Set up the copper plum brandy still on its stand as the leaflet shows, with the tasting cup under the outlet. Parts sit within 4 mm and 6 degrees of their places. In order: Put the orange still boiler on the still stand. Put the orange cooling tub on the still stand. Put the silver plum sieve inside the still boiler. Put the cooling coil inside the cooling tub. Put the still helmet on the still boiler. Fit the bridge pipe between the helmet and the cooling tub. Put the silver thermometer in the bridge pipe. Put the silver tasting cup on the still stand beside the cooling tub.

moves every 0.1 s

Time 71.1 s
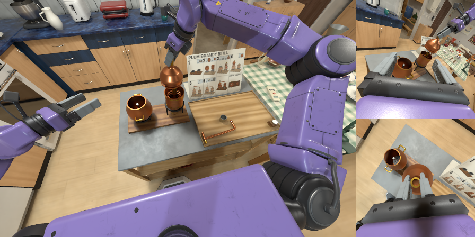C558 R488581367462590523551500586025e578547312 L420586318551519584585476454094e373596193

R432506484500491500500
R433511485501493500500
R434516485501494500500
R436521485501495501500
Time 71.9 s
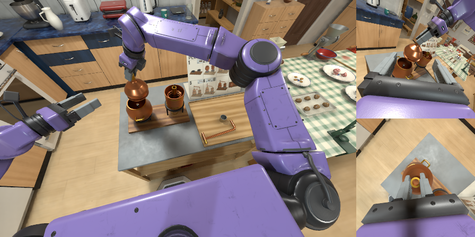C558 R443593356458590516537500593025e544551316 L420586318551519584585476454094e373596193

R483527496
R494520499
R500512500
hold
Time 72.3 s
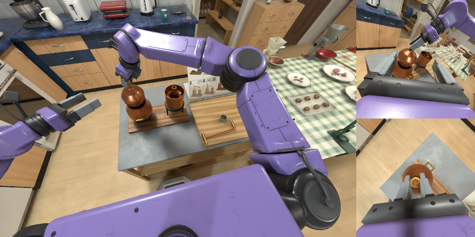C558 R438601355458589516537500593025e540555316 L420586318551519584585476454094e373596193

hold
hold
R501501499500500499500
R501504500501500499500
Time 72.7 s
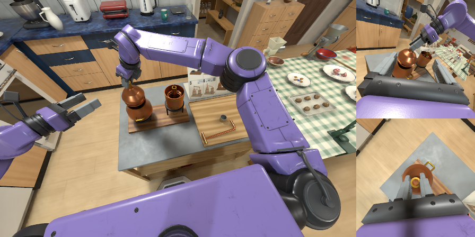C558 R438602355458589516537500593025e540555316 L420586318551519584585476454094e373596193

R501507500
R500510499
R500511499
R500512499
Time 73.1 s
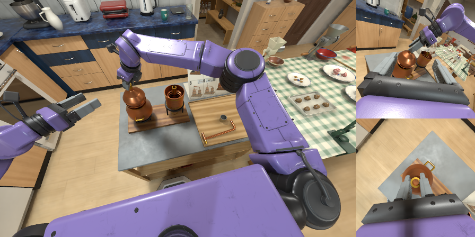C558 R438605355459590517537499593025e540557317 L420586318551519584585476454094e373596193

R501511500
R501510500
R501507500
hold
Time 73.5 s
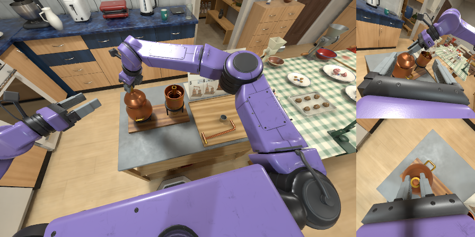C558 R438609355459590517537499593025e540558317 L420586318551519584585476454094e373596193

hold
hold
hold
R500503499500500500522
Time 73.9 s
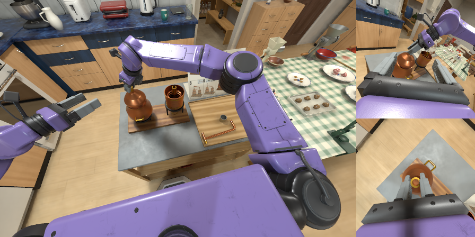C558 R438609355459590517537499593027e540558317 L420586318551519584585476454094e373596193

hold
hold
hold
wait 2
R504490499
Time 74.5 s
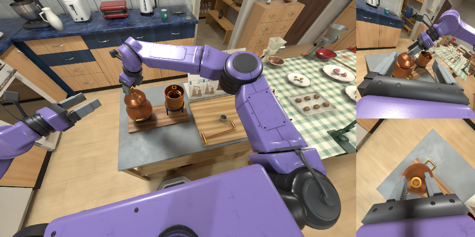C558 R438609355459590517537499593047e540559318 L420586318551519584585476454094e373596193

R509481497
R521480495
R535486492
R551496490500499499500
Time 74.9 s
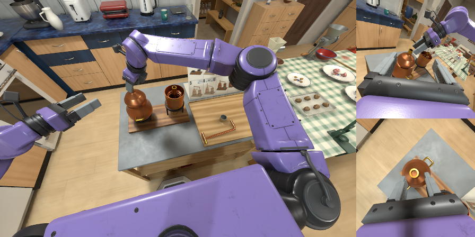C558 R444604354459589518537499593047e547555318 L420586318551519584585476454094e373596193

R562504488499498499500
R568511488499497499500
R570515486499496499500
R570517486499495498500
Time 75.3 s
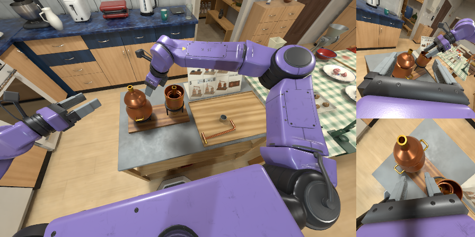C558 R465606350459590516534499594047e568555318 L420586318551519584585476454094e373596193

R570519485499495497503
R569520486499493497500
R569522485499492497504
R569523485499490497500
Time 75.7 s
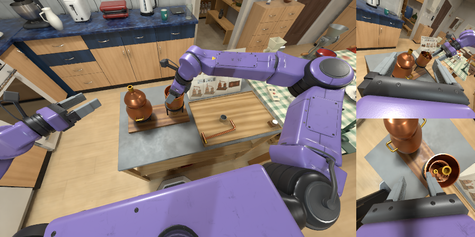C558 R491613345460591513526498596054e590558312 L420586318551519584585476454094e373596193

R569524485499488496507
R569526485499484495500
R568528485499481493507
R567529486499478493500
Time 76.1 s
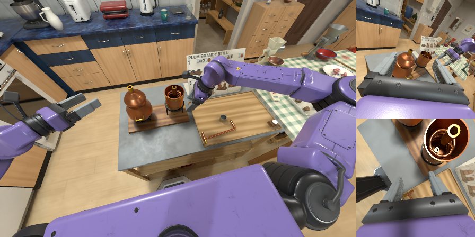C558 R514622340463593506508497600068e607564301 L420586318551519584585476454094e373596193

R566530487499477493500
R566531488498478493500
R567531489498480493500
R568531490499483494500
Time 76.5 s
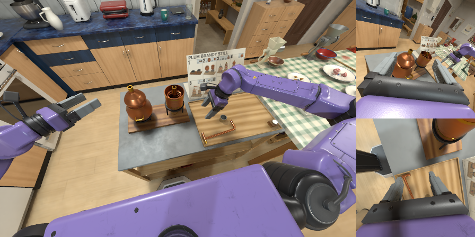C558 R533631337469595497486498599068e618570289 L420586318551519584585476454094e373596193

R568531490499486495503
R567531490499489496500
R567532491499491496500
R565533491500493497500
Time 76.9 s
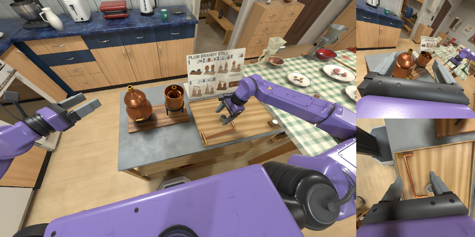C558 R558642334474596493471499596071e625577276 L420586318551519584585476454094e373596193

R562534491500495498500
R552533492500497498500
R540531493
R524529495
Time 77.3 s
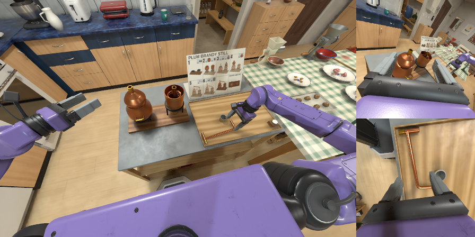C558 R574653332475597492468500595071e628583265 L420586318551519584585476454094e373596193

R511525497
R503517498
R500509499
hold
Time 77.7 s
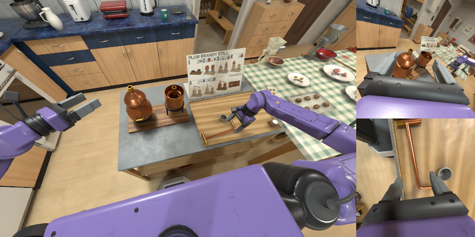C558 R576658331476597492468500595071e628583265 L420586318551519584585476454094e373596193

hold
hold
R497510499500499500476
R495521498500499500464
R492531497
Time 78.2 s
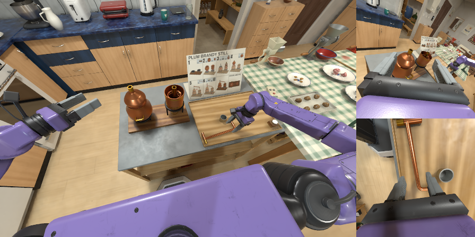C558 R575661331476597492467500594037e628583266 L420586318551519584585476454094e373596193

R491535497500500501500
R491534497
R493530497
R495519498
